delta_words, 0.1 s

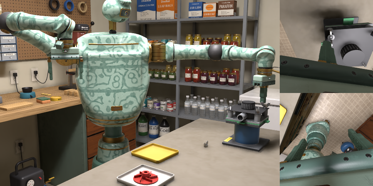R -308 161 1295, 0 100 0, -98 0 -22, 110. L 575 294 1431, 0 100 0, -80 0 -59, 0. Base. Camera 493, 0 18 98, 100 0 0

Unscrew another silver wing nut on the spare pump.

R near 1 L left 16 near 16 tipleft 1 B500500500
